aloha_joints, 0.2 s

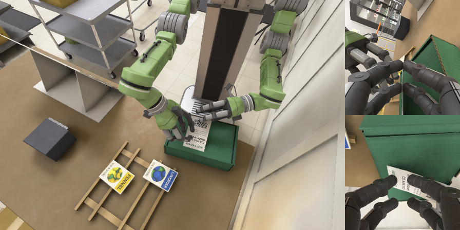R joints 1 22 47 34 81 -127 -128, 615 -63 908, -2 57 -82, -100 -1 2, 13, tips 19 -14 147, 18 15 147, -18 14 147, -18 -14 147. L joints -1 -21 39 78 95 -75 -36, 529 -29 906, 45 -87 -20, -40 0 -92, 0, tips 18 7 146, 18 -6 146, -18 -7 146, -18 7 146. Torso joints 681. Base. Camera 899 -25 1460, -52 -16 -84, -29 96 0
[-0.024, -0.365, 0.683, 1.356, 1.655, -1.302, -0.625, 0.00, 0.018, 0.007, 0.146, 0.018, -0.006, 0.146, -0.018, -0.007, 0.146, -0.018, 0.007, 0.146, 0.017, 0.377, 0.822, 0.592, 1.416, -2.223, -2.231, 0.10, 0.019, -0.014, 0.147, 0.018, 0.015, 0.147, -0.018, 0.014, 0.147, -0.018, -0.014, 0.147, 0.681, 0.000, 0.000, 0.000]

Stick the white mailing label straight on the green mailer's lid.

[-0.024, -0.368, 0.723, 1.336, 1.612, -1.353, -0.461, 0.00, 0.018, 0.005, 0.145, 0.018, -0.003, 0.144, -0.018, -0.003, 0.145, -0.018, 0.003, 0.145, -0.021, 0.381, 0.798, 0.604, 1.384, -2.175, -2.235, 0.10, 0.019, -0.015, 0.147, 0.018, 0.014, 0.147, -0.018, 0.015, 0.147, -0.018, -0.014, 0.147, 0.681, 0.000, 0.000, 0.000]
